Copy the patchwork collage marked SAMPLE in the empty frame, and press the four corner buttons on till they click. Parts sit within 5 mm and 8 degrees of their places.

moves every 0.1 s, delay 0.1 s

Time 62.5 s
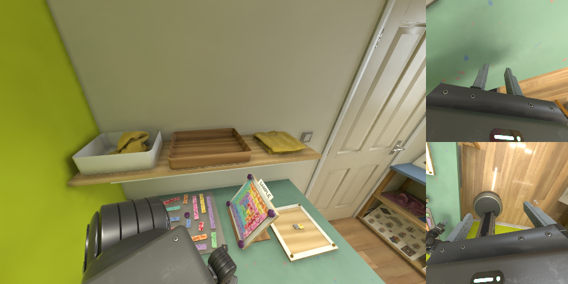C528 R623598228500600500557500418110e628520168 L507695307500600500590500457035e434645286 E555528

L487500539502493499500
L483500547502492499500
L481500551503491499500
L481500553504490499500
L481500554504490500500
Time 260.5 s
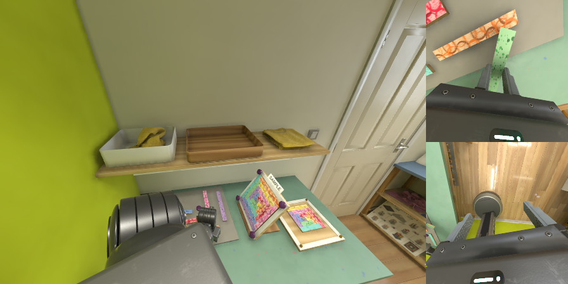C528 R623598216500600500549500413110e622521155 L497695350501600508590502456025e456650282 E561528

L538500462498509499500
L533501467
L526501473499503499500
L518500482
L511500488498501500500
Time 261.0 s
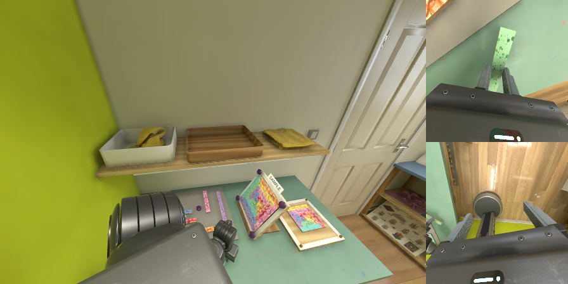C528 R623598216500600500549500413110e622521156 L514695332503600506584501446025e452649284 E561528

L505500494
L502501498499500500500
L500500500
hold
hold
B500500495
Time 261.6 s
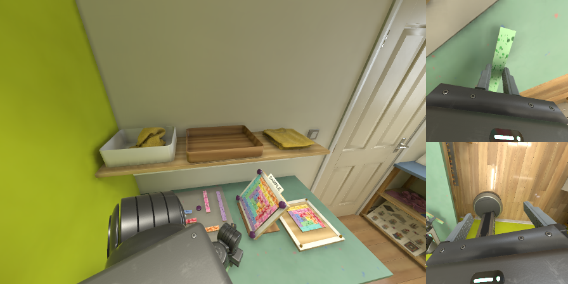C528 R623598216500600500549500413110e622521155 L518695329503600504584499445025e453649284 E561528

B500500482
R500500499 B500500463
L501500499 B500500447
R500500496 B500500438
B500500440
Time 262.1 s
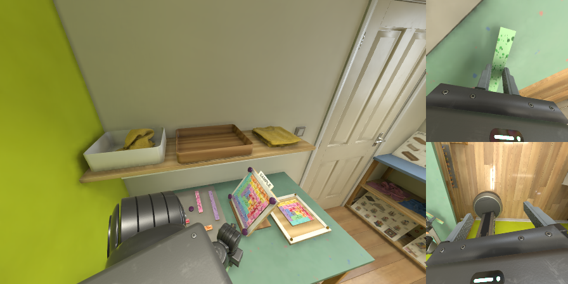C528 R623598215500600500549500413110e622521155 L518695329503600504584499445025e453649283 E561528

B500500450
B500500467
R499499503 B501500486
R500500504 L498500502 B506500497
L499500501 B515500500
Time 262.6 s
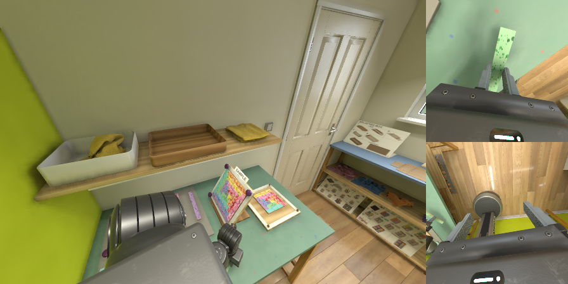C528 R623598215500600500549500413110e622521155 L518695329503600504584500445025e453649285 E561528

R502501502 B526500497
B536500494
B545500492
B553499491
B559499490
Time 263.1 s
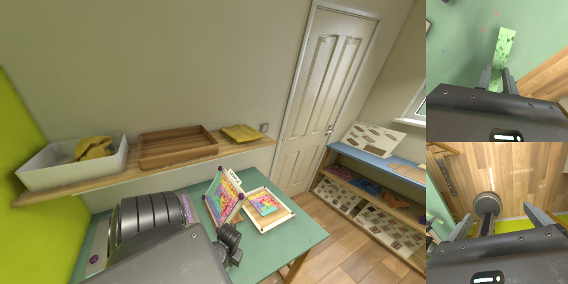C528 R623598216500600500549500413110e622521156 L518695329503600504584499445025e453649284 E561528

B564499491
B568499492
B572499491
B574499491
B574499491
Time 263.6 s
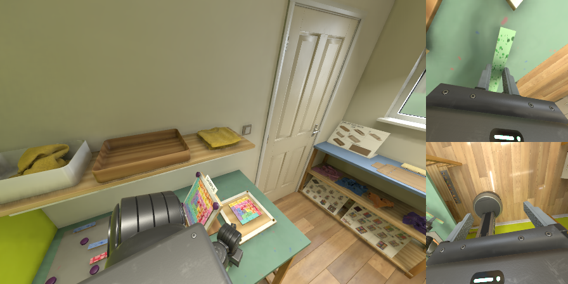C528 R623598216500600500549500413110e625521157 L518695329503600504584499445025e457649286 E561528

B572499490
B569499491
B564500492
B559500493
B552500493
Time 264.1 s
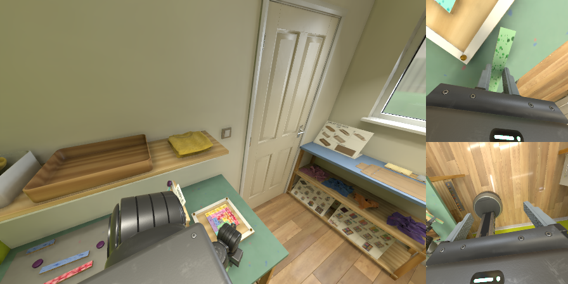C528 R623599215500600500549500413110e621521155 L517695329503600504584500445025e452649284 E561528

B543500493
B535500495
B526500496
L498499499 B516500498
hold
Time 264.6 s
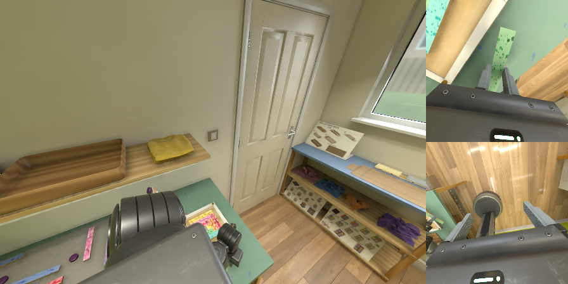C528 R623599215500600500549500413110e621521155 L517695329503600504584500445025e452649283 E561528

hold
hold
hold
hold
hold
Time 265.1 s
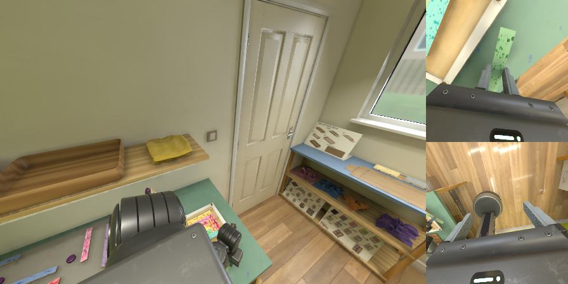C528 R623598216500600500549500413110e622521156 L518695329503600504584499445025e454649284 E561528

hold
hold
hold
L495500506500498499500
L489500513501495499500
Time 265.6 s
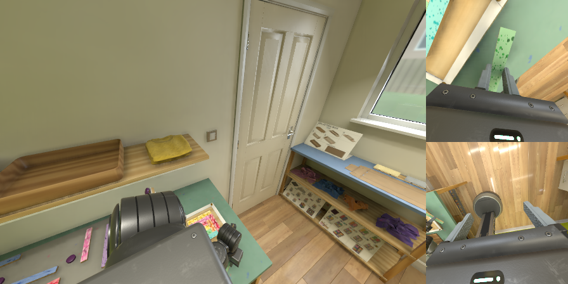C528 R623598216500600500549500413110e622521155 L517695329503600504584499445025e453649284 E561528

L481500523501487499500
L474500532502479499500
L469500537502473499500
L466500537501472500500
L465499537501472501500
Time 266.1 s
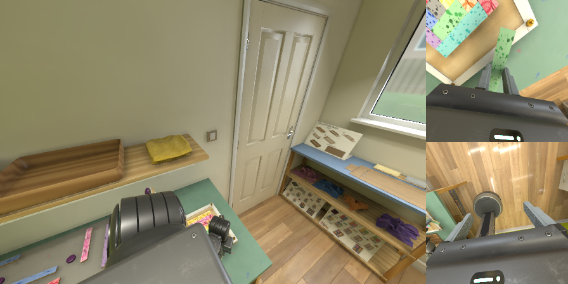C528 R623599216500600500549500413110e622521156 L508695341504600506595498468025e455649282 E561528

L466499536502472500500
L464498534502471500500
L460499529502471500500
L456498522502472500500
L454499515501473500500
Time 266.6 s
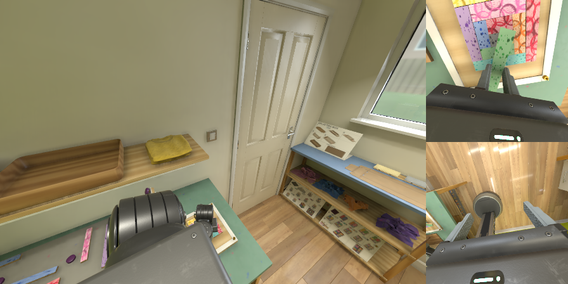C528 R623599216500600500549500413110e622521155 L490695358501600509599498517025e456650286 E561528

L457501509500478500500
L463503505499484501500
L474507502497491500500
L484509500495497500500
L494507499
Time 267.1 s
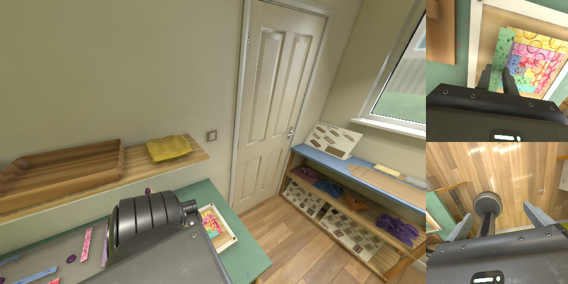C528 R623598216500600500549500413110e622521155 L470696363498600508587498549025e456650287 E561528

hold
hold
hold
hold
hold
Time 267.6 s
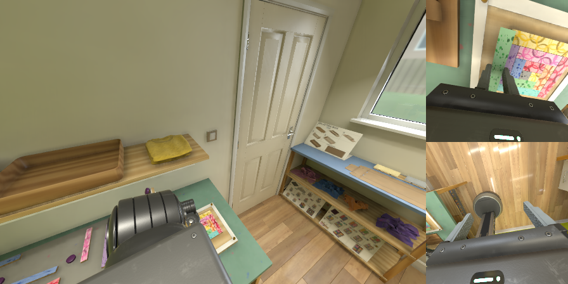C528 R623598216500600500549500413110e622521155 L469698363498600505587500549025e457650287 E561528

hold
L497500501497499498500
L495500501495499497500
L496501501
L499504501498500500500
L500507500
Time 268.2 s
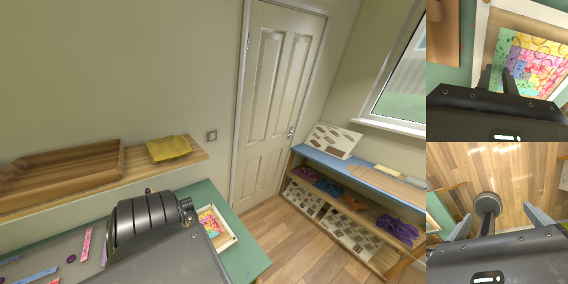C528 R623598216500600500549500413110e622521155 L468698363500600501587499550025e459650289 E561528

L500509500
L500508500
L501506500
L501503500
L501501501
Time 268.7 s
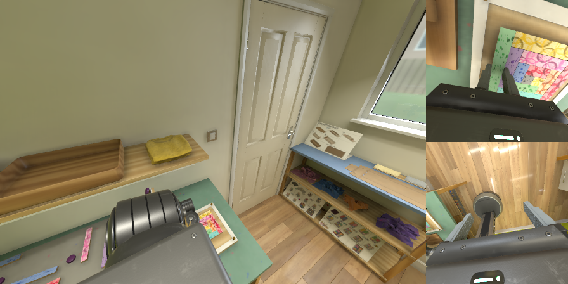C528 R623598216500600500549500413110e622521155 L468701363500600500587500550025e462651289 E561528

L501500501
hold
hold
L500500500500500500510
L500500500500500500506
hold
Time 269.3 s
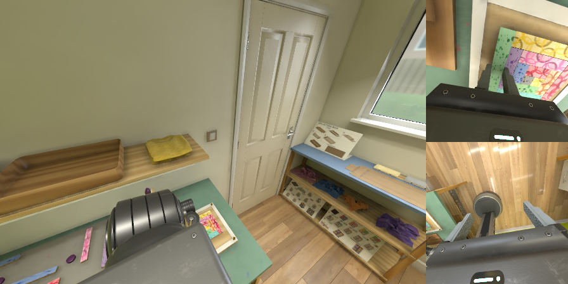C528 R623598216500600500549500413110e622521155 L468702363500600500587500550025e462651289 E561528

hold
hold
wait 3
L501493501504500501500
L505486500507501503500
L514483497507507503500
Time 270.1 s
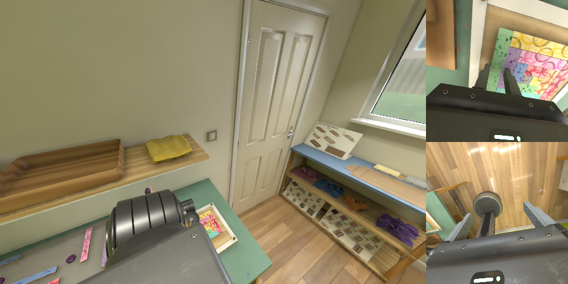C528 R623598216500600500549500413110e622521155 L468701363500600502587500550031e461651289 E561528

L524485494505515502504
L530491492503522501500
L532496491501526500500
L531500489499527500500
L530500486499528500500
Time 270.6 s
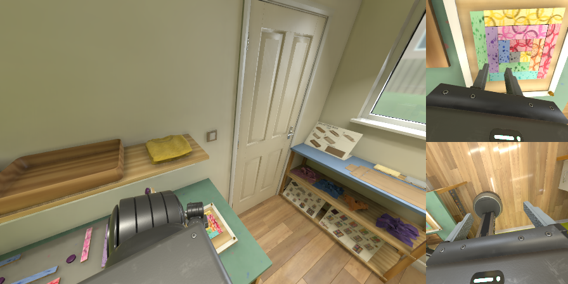C528 R623598216500600500549500413110e622521155 L481695360499599510598499520035e455650285 E561528

L528500483499529501500
L526500481499528501500
L525500480499528501500
L524500478499528501500
L523500476499528501500
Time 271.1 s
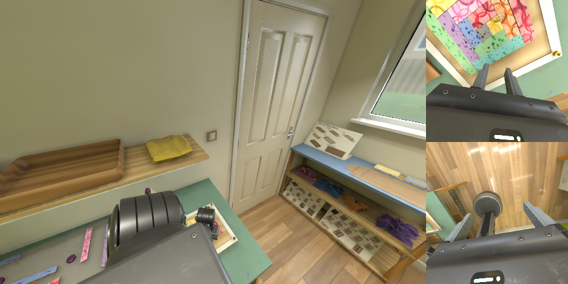C528 R623598216500600500549500413110e622521156 L494695351501600508596501472035e456650282 E561528

L522500475499528501500e496499492
L519500473499528501500e495498491
L517500473499528501500e495498490
L515500471498528501500e495497489
L513500470498528501500e493497489
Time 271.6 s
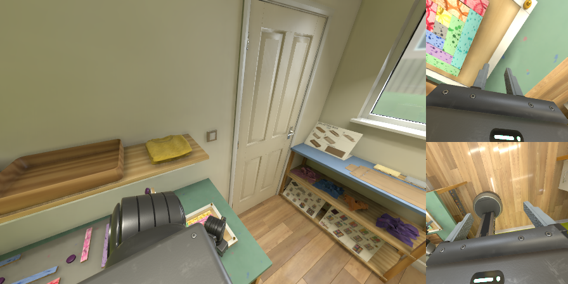C528 R623598216500600500549500413110e622521156 L504695338502600506572503430035e453649277 E561528

L510500469498524501500e490497490
L509500470498519501500
L506500475498511501500
L505500482498504501500
L502500490
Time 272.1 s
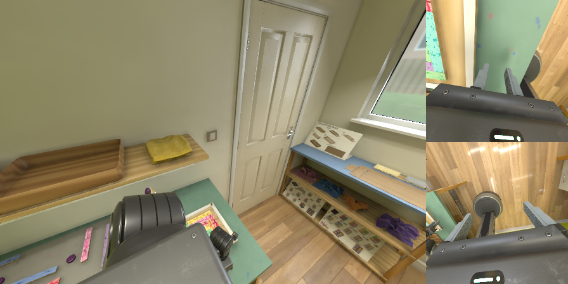C528 R623598216500600500549500413110e622521156 L509695325502600503546502411035e449647274 E561528

L501500496
hold
hold
B498500501
B491500504
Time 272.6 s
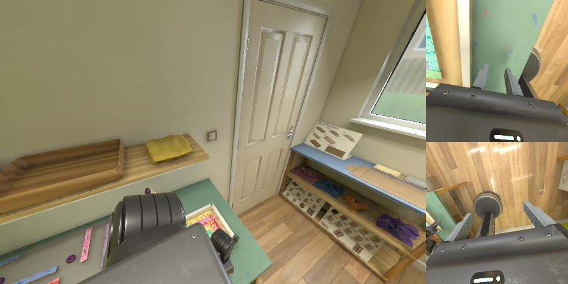C528 R623598216500600500549500413110e622521155 L509695322501600502546501411035e448647274 E561528

B482500508
B471500513
B461499517
B452499521
B445499524
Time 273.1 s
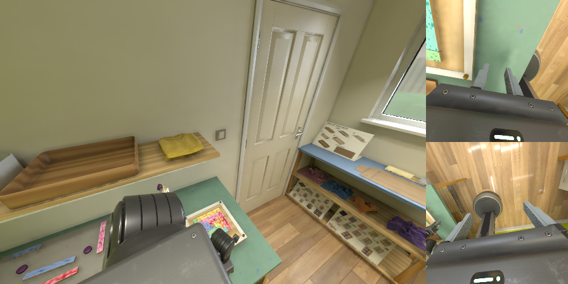C528 R623599216500600500549500413110e623521155 L509695322501600501546501411035e450647275 E561528

R498499500 B439499526
R500500500 B433498529
B429498531
B427498531
B426498531
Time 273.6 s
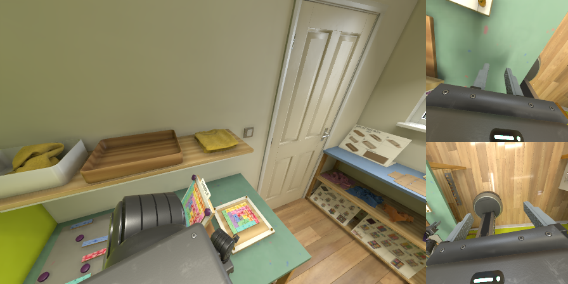C528 R623599216500600500549500413110e624520156 L509695322501600501546501411035e452647276 E561528

B428498530
L501500500 B429498530
B434498528
B439498526
B444499523
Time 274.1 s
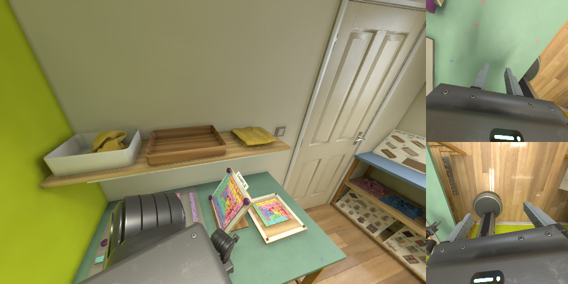C528 R623598216500600500549500413110e624521156 L509695323501600502546501411035e452647276 E561528

B453499519
B460499516
R502501500 B470499513
B480500507
hold
